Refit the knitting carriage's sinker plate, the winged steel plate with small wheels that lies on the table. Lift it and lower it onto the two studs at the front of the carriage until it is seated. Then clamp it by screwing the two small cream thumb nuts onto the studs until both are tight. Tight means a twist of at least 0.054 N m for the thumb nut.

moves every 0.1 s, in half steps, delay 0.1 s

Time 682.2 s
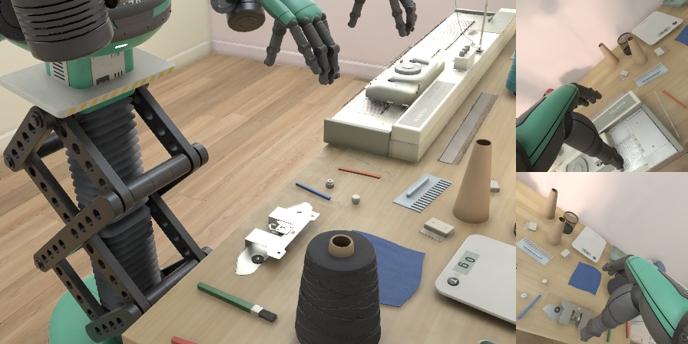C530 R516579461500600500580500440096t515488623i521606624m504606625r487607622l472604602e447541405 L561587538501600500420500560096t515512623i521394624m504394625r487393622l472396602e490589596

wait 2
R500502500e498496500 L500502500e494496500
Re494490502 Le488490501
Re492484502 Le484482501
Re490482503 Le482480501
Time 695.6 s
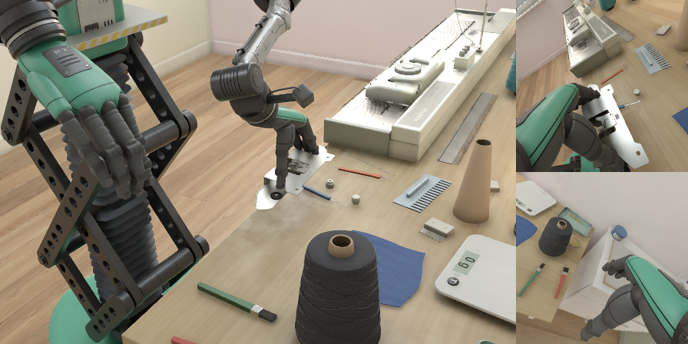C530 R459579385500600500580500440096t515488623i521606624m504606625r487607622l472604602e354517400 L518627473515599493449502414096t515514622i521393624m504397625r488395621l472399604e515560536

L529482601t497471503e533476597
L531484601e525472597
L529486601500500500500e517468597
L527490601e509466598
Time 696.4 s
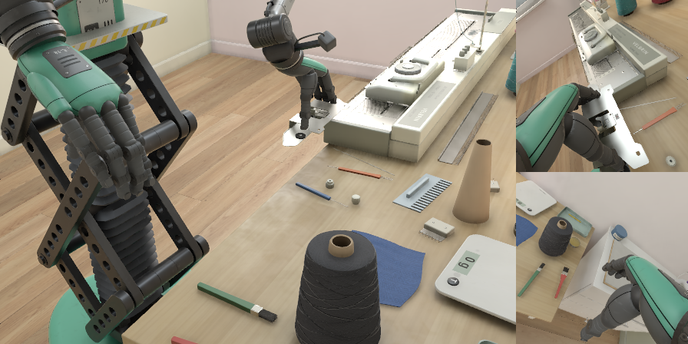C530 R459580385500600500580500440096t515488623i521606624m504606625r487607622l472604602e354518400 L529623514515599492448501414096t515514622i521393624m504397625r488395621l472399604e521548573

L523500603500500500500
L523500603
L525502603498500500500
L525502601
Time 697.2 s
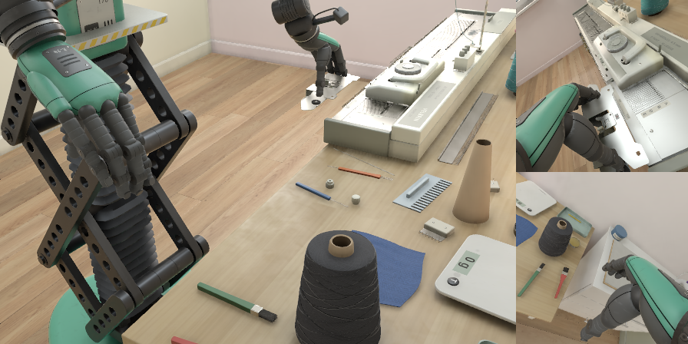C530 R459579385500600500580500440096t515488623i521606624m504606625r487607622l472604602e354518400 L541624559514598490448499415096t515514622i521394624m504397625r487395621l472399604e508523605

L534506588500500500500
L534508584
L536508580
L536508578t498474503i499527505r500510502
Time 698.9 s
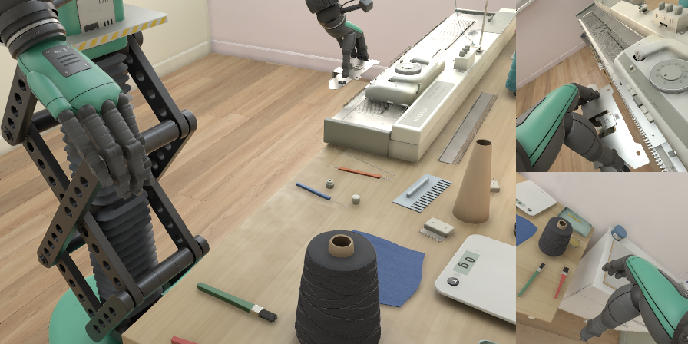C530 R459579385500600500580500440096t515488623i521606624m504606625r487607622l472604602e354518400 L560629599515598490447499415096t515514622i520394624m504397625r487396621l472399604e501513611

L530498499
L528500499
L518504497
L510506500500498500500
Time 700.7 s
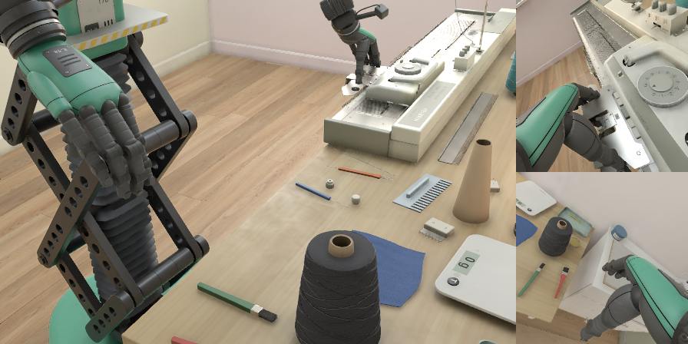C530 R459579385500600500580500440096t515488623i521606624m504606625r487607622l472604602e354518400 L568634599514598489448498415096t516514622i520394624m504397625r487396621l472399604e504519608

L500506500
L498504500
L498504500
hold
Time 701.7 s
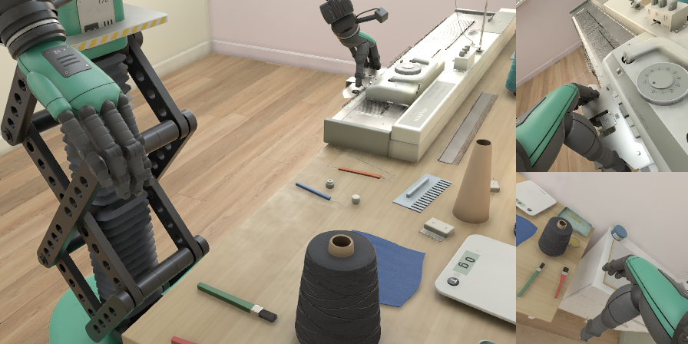C530 R459579385500600500580500440096t515488623i521606624m504606625r487607622l472604602e354518400 L568636599514598489448498415096t516518621i521392623m504397626r487395622l472399604e505520607

Lt500501499i500498499m500497500r500497499l500497498
L500500500t499507496i500491494m500489495r500491495l500493495
Lt498509495i500490493m500489494r500492495l500490493
Lt497506497i500494496m501487492r500492494
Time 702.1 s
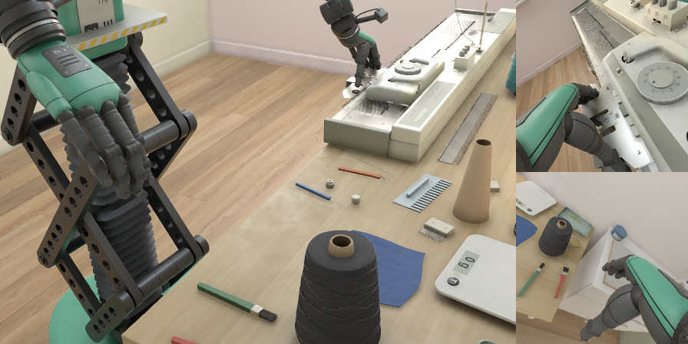C530 R459579385500600500580500440096t515488623i521606624m504606625r487607622l472604602e354518400 L568636598514598489448498415096t516520619i521388621m503393624r487390620l473396603e505520607

Lt498501499
Lm500498498r500497498l499496497
Lt501499500m500501501
L498492500t502499500l499496497
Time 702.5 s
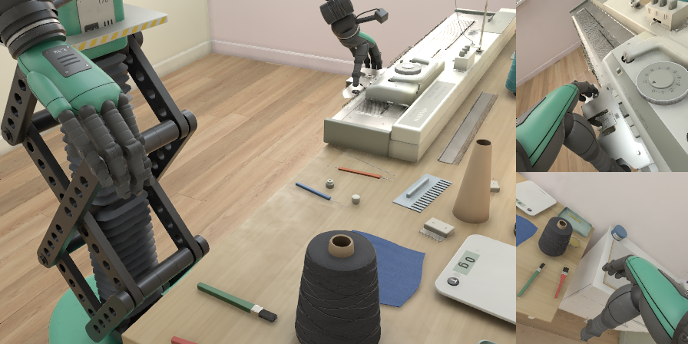C530 R459579385500600500580500440096t515488623i521606624m504606625r487607622l472604602e354518400 L568636599514598489448498415096t513525616i521382617m504381617r487382614l473390598e505520607

L496480502l499497497
L498468502500500496500
L500462500498500492500
L502466496496500490500
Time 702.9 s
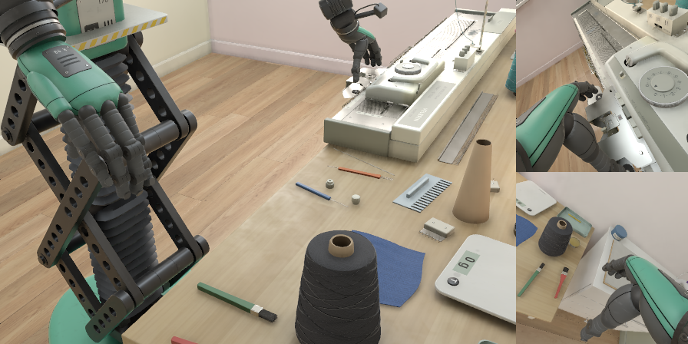C530 R459579385500600500580500440096t515488623i521606624m504606625r487607622l472604602e354518400 L568632599515598489448498415096t515524616i521382617m504382618r487381614l472387596e504517608

L504474496496500490500
L504484496498498492500
hold
L502498500500500498500
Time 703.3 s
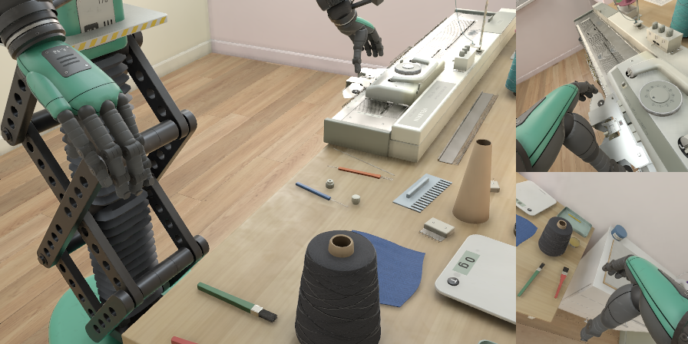C530 R459579385500600500580500440096t515488623i521606624m504606625r487607622l472604602e354518400 L568627598522597487448500414096t515524616i521382617m504382618r487381614l472388597e501514610

hold
hold
Li500501500m500501500
Lt500498502i499503503m500517503r500509503
Lt500494504i496507505m500553492r500543502l501519509
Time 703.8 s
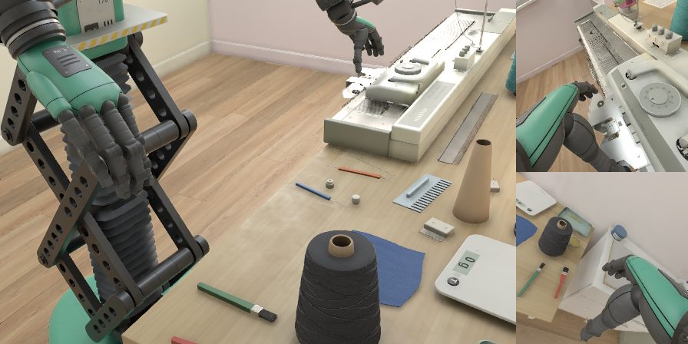C530 R459579385500600500580500440096t515488623i521606624m504606625r487607622l472604602e354518400 L569626598522597487448500414096t515524616i521383617m504382618r487381614l472388597e501514610

Lt500490506i495510506m501566469r502571477l504554505
Lt500491505i496510504m502550456r502561456l507570477
Lm502521471r504530457l506548455
Lt500497501m501505489r501507478l504516461
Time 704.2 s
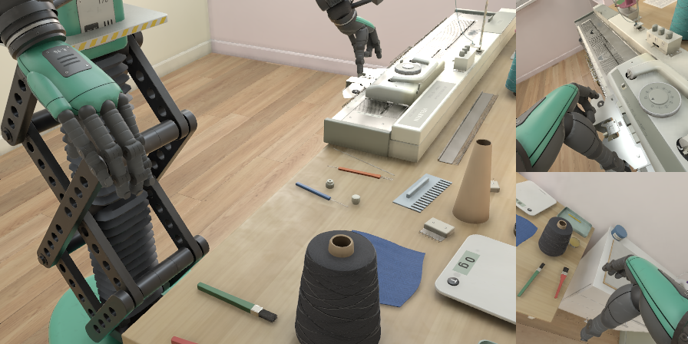C530 R459579385500600500580500440096t515488623i521606624m504606625r487607622l472604602e354518400 L569626598522597487448500414078t515515622i516392623m505451590r489453593l475444600e501514610

Lm500501494r500501493l500501483
Lr500500498l500500496
Lr500500498l500500498
Lr500500498
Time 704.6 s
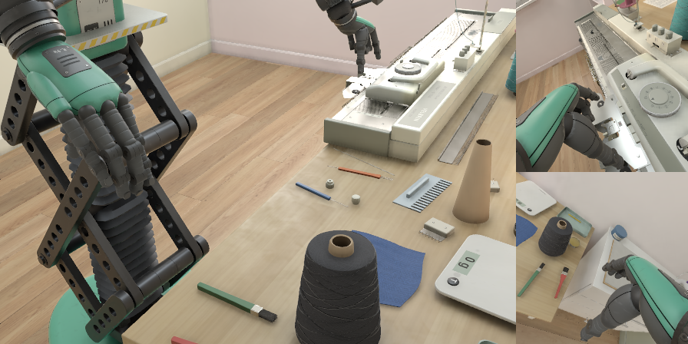C530 R459579385500600500580500440096t515488623i521606624m504606625r487607622l472604602e354518400 L569626598522597487448500414072t515512623i515395624m506456574r490459569l478461560e501514610

Lr500500498
Lt500494502i500506502r500500497
L502502498t500488502i500513502
L506506496t500485501i500515501
L508506496i500511500
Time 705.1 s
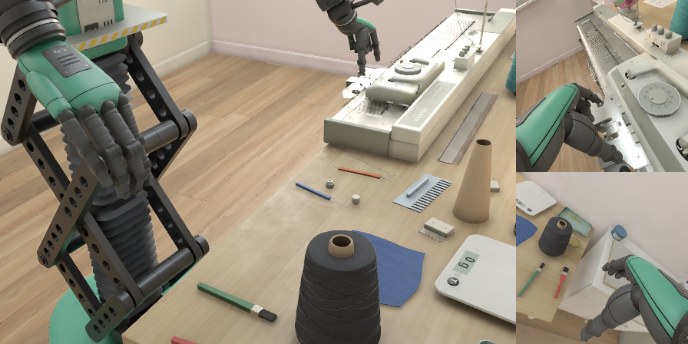C530 R459579385500600500580500440096t515488623i521606624m504606625r487607622l472604602e354518400 L569627598522597487448500414058t515503625i515405626m506456574r490460567l478461560e502514610

L508506496t500492499i500503499
L506506496t500496500i500503500
L506506496t500497500i500503500
L508506496t500493500i500508500m500500497r500500497l501500498
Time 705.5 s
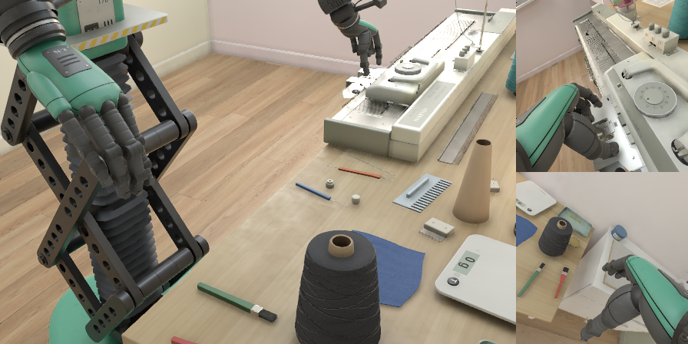C530 R459579385500600500580500440096t515488623i521606624m504606625r487607622l472604602e354518400 L570628597522597487448500414044t516493624i515413625m506456574r490460566l478461560e503516609

L508506496t499500500i500501500m501500500r500500499l501500500
L506508496t500501500m500500501
L506508496t500502500r500500501l500500501
L506508496
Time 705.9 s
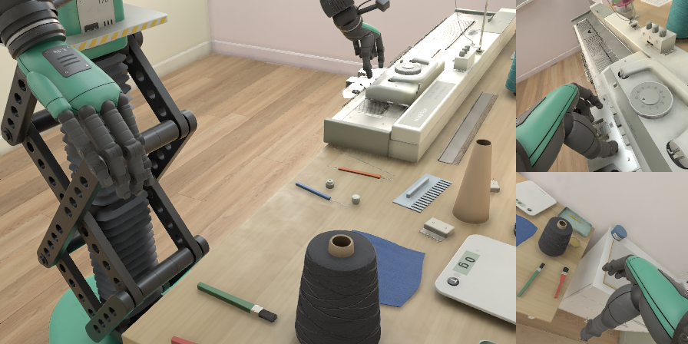C530 R459579385500600500580500440096t515488623i521606624m504606625r487607622l472604602e354518400 L572630596522597487448500414041t515492625i515415625m506457574r490460565l479461559e504518608

L504508498
L502510500
L500510500
L500510500
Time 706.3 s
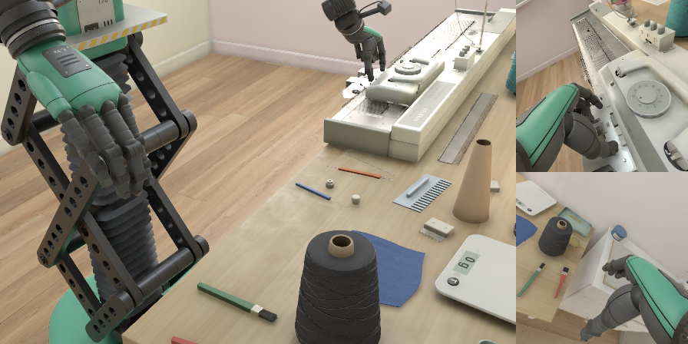C530 R459579385500600500580500440096t515488623i521606624m504606625r487607622l472604602e354518400 L573632595522597487448500414041t515492625i515415625m506456574r490460566l479461559e505519607

L500510500
hold
hold
Lt499500500
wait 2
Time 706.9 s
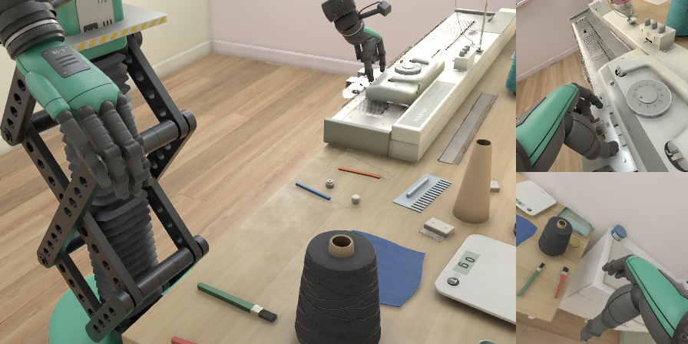C530 R459579385500600500580500440096t515488623i521606624m504606625r487607622l472604602e354518400 L573632595523596486448500414042t515493624i515414625m506456574r490460566l479461559e505520607

L496496500i499500500
L492480502t499498500i499502500
L486464493500506500500t500493500i500507500
L475456475500516500500t500488500i500512500
L468468454500526500500t500489500i500512500e477476517
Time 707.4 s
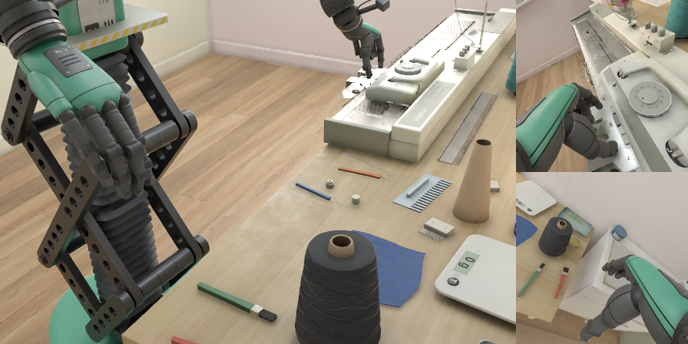C530 R459579385500600500580500440096t515488623i521606624m504606625r487607622l472604602e354518400 L571629595522597486447500415038t515490624i515417625m506456574r490460566l479461559e503516609

L465486436500532500500t500490500i500505500
L464496428500536500500t500498500i500505500
L462500428500536500500t500498500
L464498426498536500500t501498499i501505499
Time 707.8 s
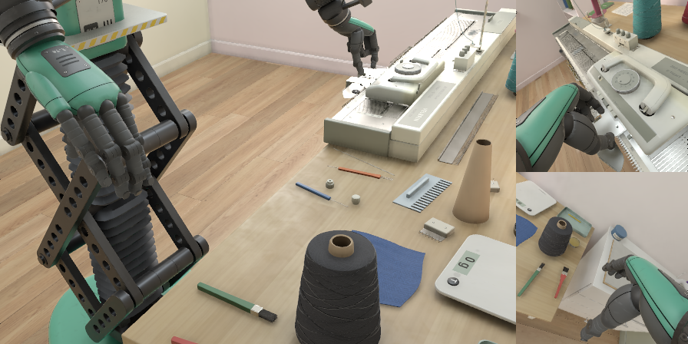C530 R459579385500600500580500440096t515488623i521606624m504606625r487607622l472604602e354517400 L563624582518597482429500430021t515478624i515427626m506457574r490460566l479461559e500513611

L464498426498538500500t501486497i502515496m500500498r500500498l500500498
L464498424500538500500t501500500i500501500m501500500r500500501l501500500
L466498420500536500500t500493499i500506499m500500499r500500499l500500499
L470498413500536500500t500505502i499493502m500500501r500500501l500500501
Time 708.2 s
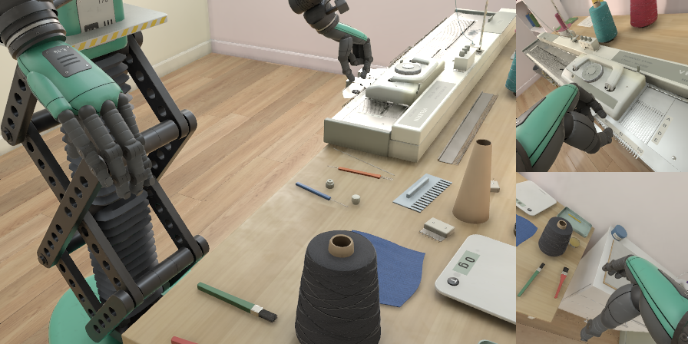C530 R459579385500600500580500440096t515488623i521606624m504606625r487607622l472604602e354517400 L555624565512597478412500452009t516471623i516438624m506457573r490460565l479461558e500513611

L473498407498536500500t499504501
L479498401498536500500
L485498397500536500500t500502500
L489498394500532500500
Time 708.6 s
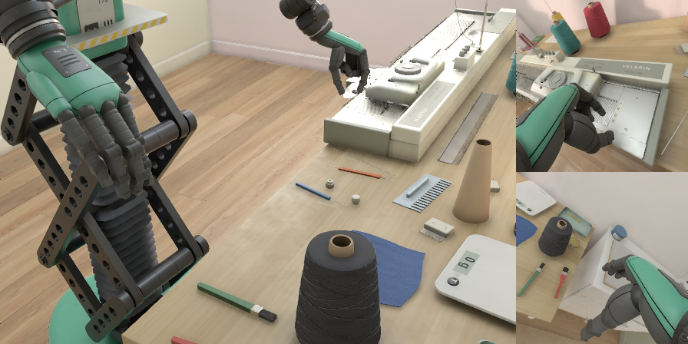C530 R459579385500600500580500440096t515488623i521606624m504606625r487607622l472604602e354517400 L549624545506597475403500478017t515476624i515431626m506457574r490460566l478461559e504518608

L493498394500530500500
L497498392498530500500
L499500392498530500500
L499500392500528500500
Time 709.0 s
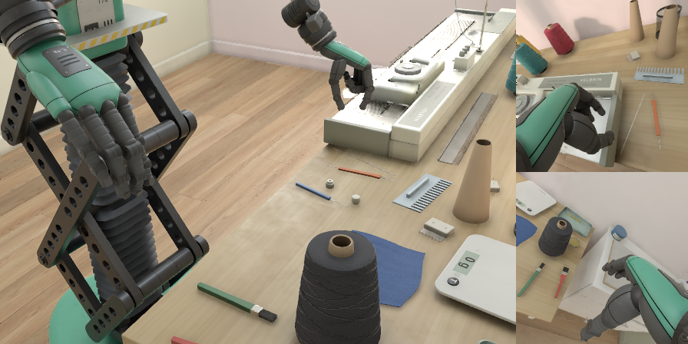C530 R459579385500600500580500440096t515488623i521606624m504606625r487607622l472604602e354517400 L547623522500597474400500502017t515476624i515431626m506457574r490460566l478461559e510527602

L497500392500528500500e533540446
L495508398500526500500e533538440
L493518404500520500500e529540437
L490532414500514500500
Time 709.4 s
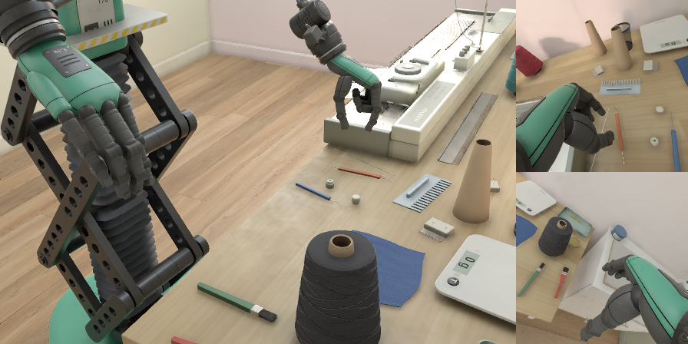C530 R459579385500600500580500440096t515488623i521606624m504606625r487607622l472604602e354518400 L547624498494597475403500523017t515476624i515431626m506457574r490460566l478461559e517536590

L488542426498508500500
L485550437
L485550445500500498500
L488540459500500498500
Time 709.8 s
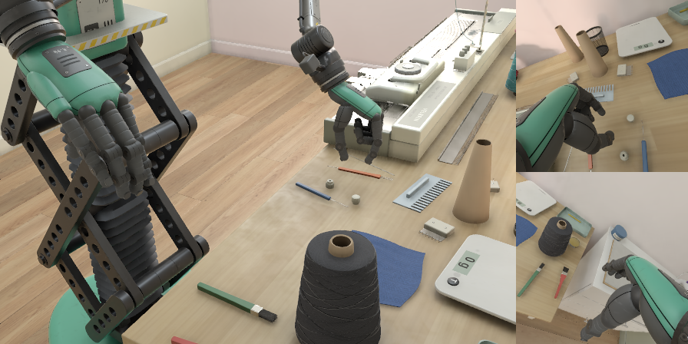C530 R459579385500600500580500440096t515488623i521606624m504606625r487607622l472604602e354518400 L544633481492597475404499529017t515476624i515431626m506457574r490460566l478461559e521547576

L493528470
L495516484
hold
hold
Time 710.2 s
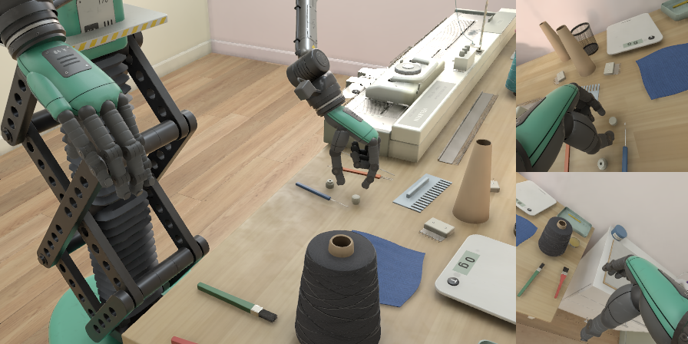C530 R459579385500600500580500440096t515488623i521606624m504606625r487607622l472604602e354518400 L542640474492597475404500530017t515476624i515431626m506457574r490460566l478461559e520553568

hold
hold
L504506494
L507516486
L509522486
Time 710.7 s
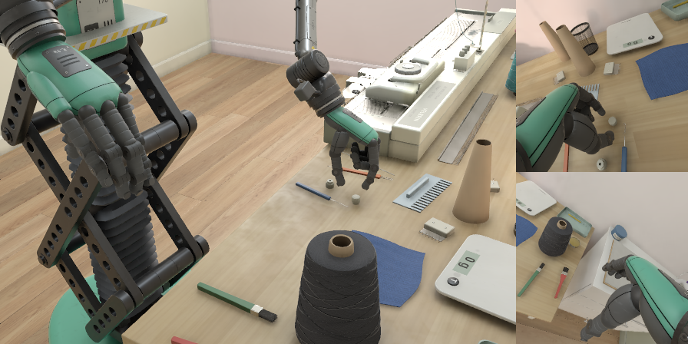C530 R459579385500600500580500440096t515488623i521606624m504606625r487607622l472604602e354518400 L542641474493597475404500529017t515476624i515431626m506457574r490460566l478461559e520553568

L506522490e499506480
L504518496
L502514498
L500514502
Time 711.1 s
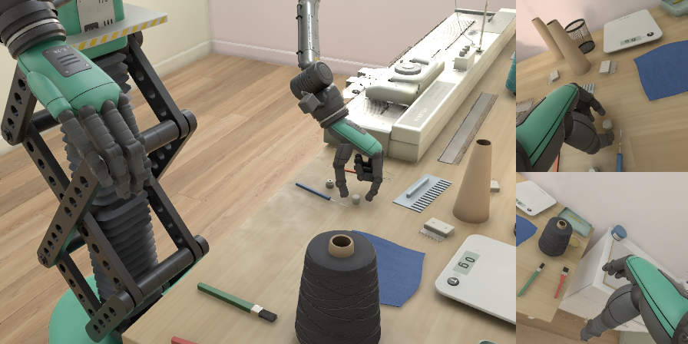C530 R459579385500600500580500440096t515488623i521606624m504606625r487607622l472604602e354517400 L544645471492597475404500530017t515476624i515431626m506457574r490460566l478461559e519555564

L500510500
L500506500
hold
hold
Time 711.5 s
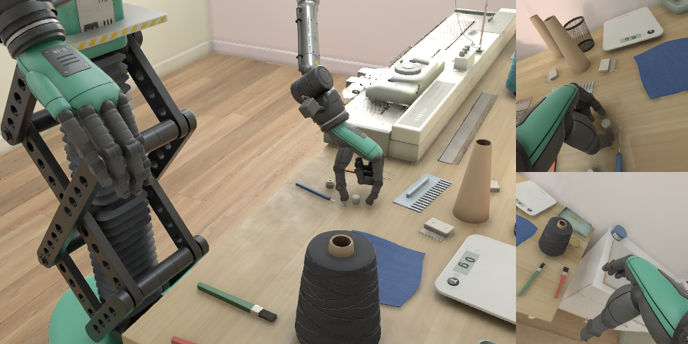C530 R459579385500600500580500440096t515488623i521606624m504606625r487607622l472604602e354517400 L544647471493597475404500529018t515476624i515431626m506457574r490460566l478461559e519556563

L498502500t500497500i500503500
L496500500t500495500i500505500
L496498500t500495500i500506500
Lt500496500i500506500
Lt500496500i500506500
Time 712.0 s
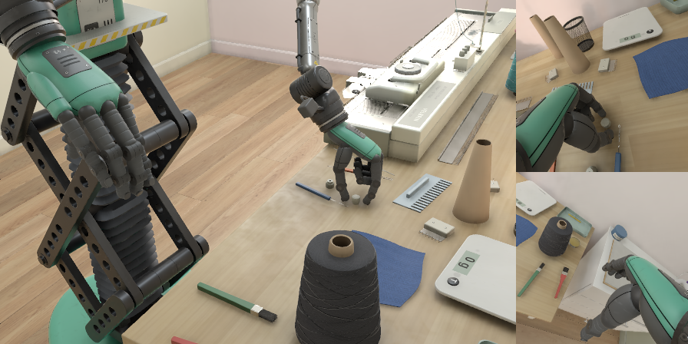C530 R459579385500600500580500440096t515488623i521606624m504606625r487607622l472604602e354517400 L543647471492597475404500530012t515472624i516435626m506457574r490460566l478461559e519556563

Lt500496500i500506500
Lt500496500i501506500
Lt500499500i501503499
Lt500495498i501506497m500500499r500500499l501500499
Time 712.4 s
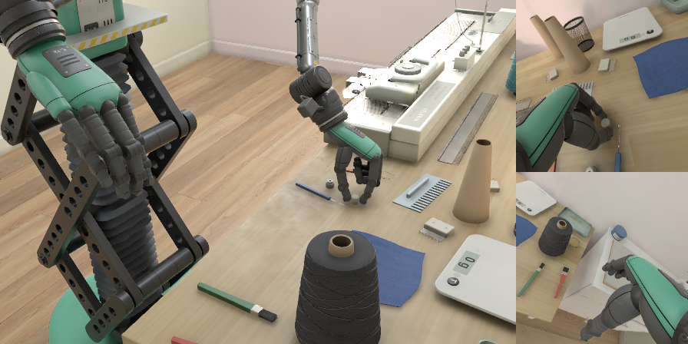C530 R459579385500600500580500440096t515488623i521606624m504606625r487607622l472604602e354517400 L543647471493597475404500529006t515469625i516440626m506457574r490460566l478461559e519556563

Lt501493498i501508497m500500497r500500497l501500497
Lt501492498
Lm500500497r500500497l501500497
Lm500500497r500500497
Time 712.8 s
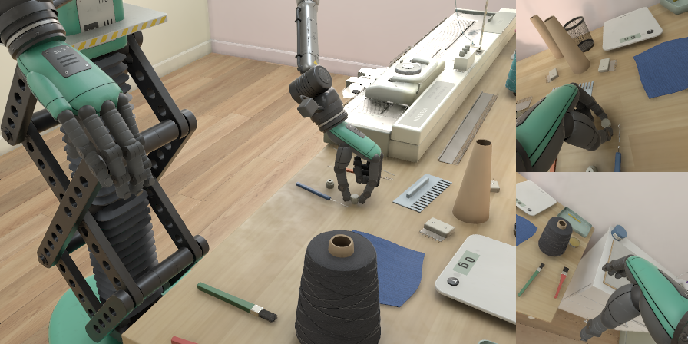C530 R459579385500600500580500440096t515488623i521606624m504606625r487607622l472604602e354517400 L543647471493597475404500529005t515469624i516442625m506456572r490460564l479461557e519556563

Lm500500497l500500498
Lm500500497r500500497l500500498
hold
L500498500m500500497r500499498l500499498
L500488500
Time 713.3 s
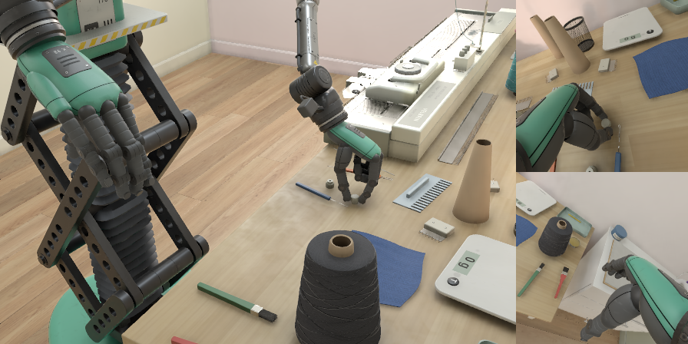C530 R459579385500600500580500440096t515488623i521606624m504606625r487607622l472604602e354517400 L543647471493597475404500529005t515469624i516442625m506456568r490460560l479461554e519556563

L500474502
L502462506m500499498r500499499l500499499
L503458512
L503462514
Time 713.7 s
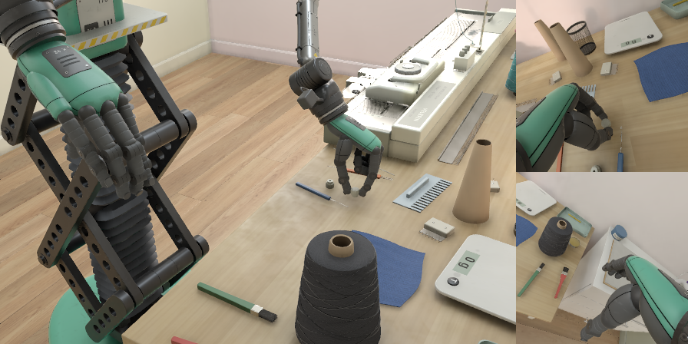C530 R459579385500600500580500440096t515488623i521606624m504606625r487607622l472604602e354517400 L544642472493597475404500529005t515469624i516442625m507456565r490459558l478460552e520554565

L503470512
L502484506
hold
L500500500
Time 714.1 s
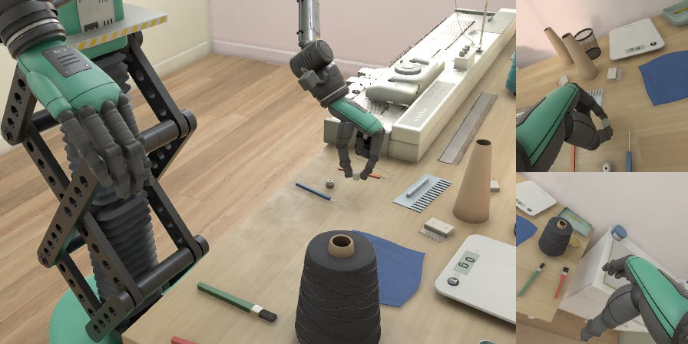C530 R459579385500600500580500440096t515488623i521606624m504606625r487607622l472604602e354517400 L544636474493597475404500529005t515469624i516442625m507455564r490458558l478459552e521550569

hold
L500498502
L503490514500496500500
L505478530500488500500
L511466552500480500500e502472538
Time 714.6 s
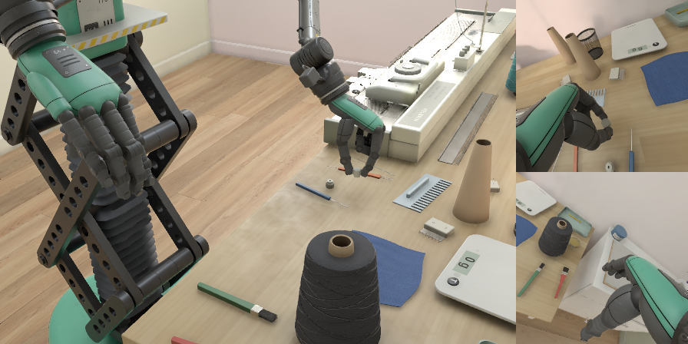C530 R459579385500600500580500440096t515488623i521606624m504606625r487607622l472604602e354517400 L544634476493597475404500527005t515469624i516442625m507455564r490458558l478459552e521550571

L515456569500474500500
L514458587500472500500
L511466600500470502500
L507478604500470502500
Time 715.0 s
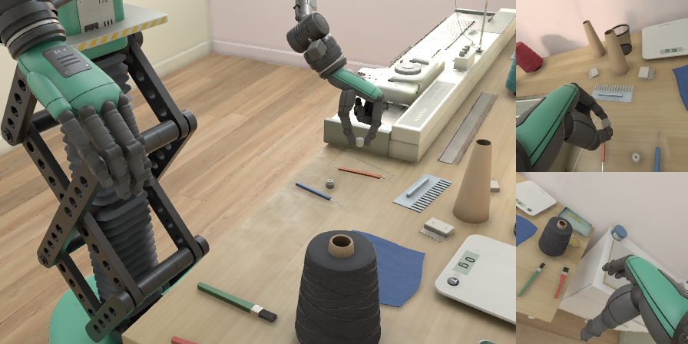C530 R459579385500600500580500440096t515488623i521606624m504606625r487607622l472604602e354518400 L547626493498597474400500508005t515469624i516442625m507455564r490458558l478459552e520543582

L501490606502472500500
L499498608502472500500
L499500608500472500500
L499500608500474500500
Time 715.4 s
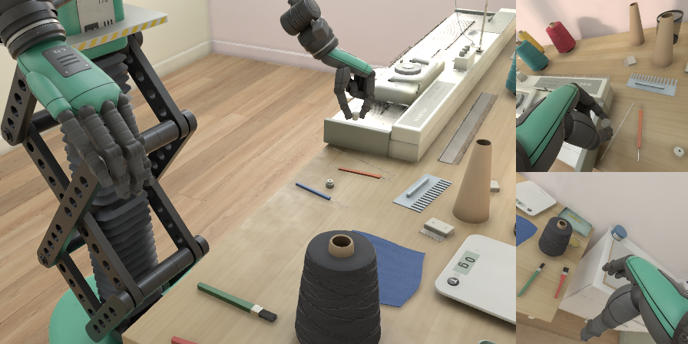C530 R459579385500600500580500440096t515488623i521606624m504606625r487607622l472604602e354518400 L548623516504597474401500486005t515469624i516442625m507455564r490458558l478459552e514534595

L499502608500474502500
L501502606500474500500
L503500606500474500500
L507500608502474500500
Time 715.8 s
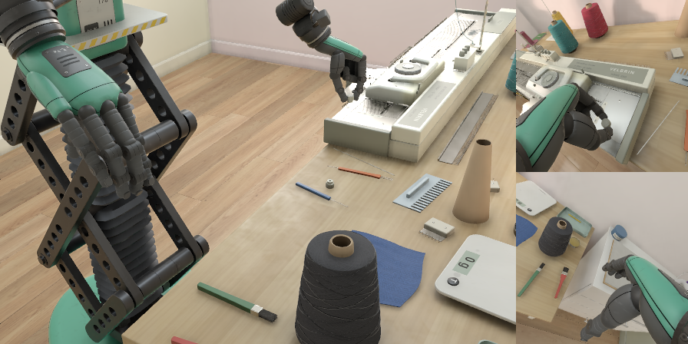C530 R459579385500600500580500440096t515488623i521606624m504606625r487607622l472604602e354518400 L548623540509596475406500467005t515469624i516442625m507455564r490458558l478459552e507523605

L513502605502474502500
L523502603500476500500
L531504603500478500500
L539504600500478500500e481480513
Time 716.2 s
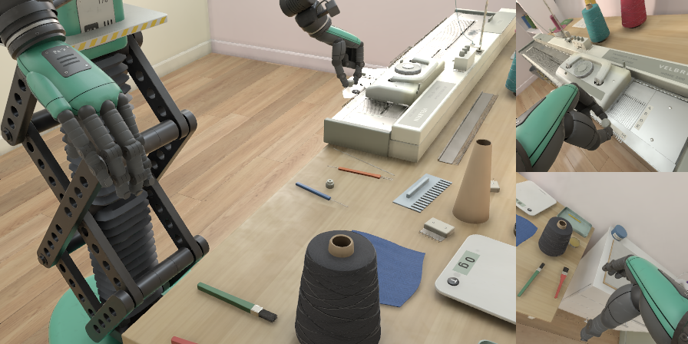C530 R459579385500600500580500440096t515488623i521606624m504606625r487607622l472604602e354518400 L552624563513596477414500450005t515469624i516442625m507455564r490458558l478459552e502514610

L547504598500480500500
L551504594500480500500
L551506594502480500500
L553504592502480500500
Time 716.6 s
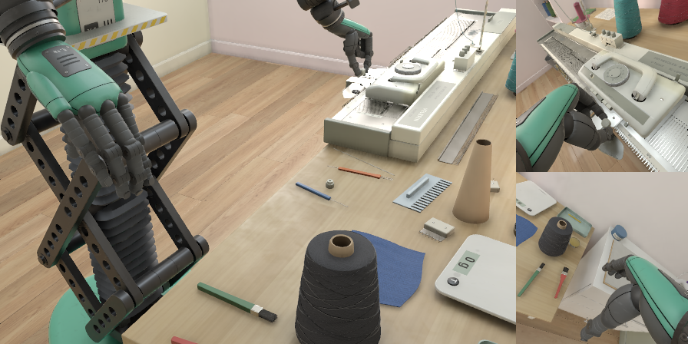C530 R459579385500600500580500440096t515488623i521606624m504606625r487607622l472604602e354517400 L562625584516596479422500437005t515469624i516442625m507455564r490458558l478459552e499511612

L553504592502482500500
L548508584500484500500
L544510572500488500500t501492498i501506499r499499499
L531510553502494500500
